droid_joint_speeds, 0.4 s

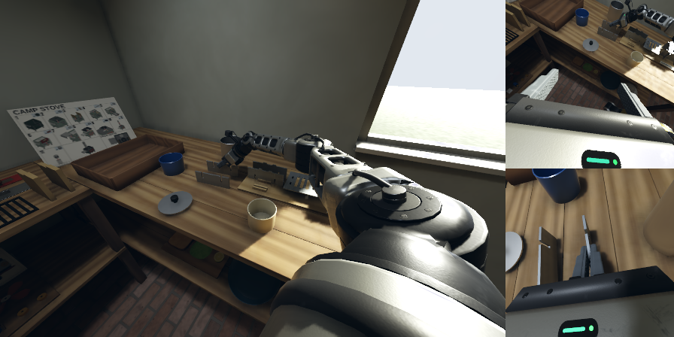R joints 67 58 -74 45 -58 42 -53, 628 -498 811, 70 25 -67, 33 -94 0, 5. L joints 76 50 -28 138 -87 87 30, 342 99 1108, 49 -62 -61, -81 -59 -5, 110. Torso joints 322. Base. Head -51 33. Camera 96 -70 1216, 53 -66 -54, -78 -62 0

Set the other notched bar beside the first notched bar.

[-0.02, -0.02, 0.01, -0.03, 0.01, -0.01, -0.03, 1.00, 0.00, 0.00, -0.01, 0.00, 0.00, 0.00, 0.00, 0.00, 0.000, 0.000, 0.000, 0.000, 0.00, 0.00]
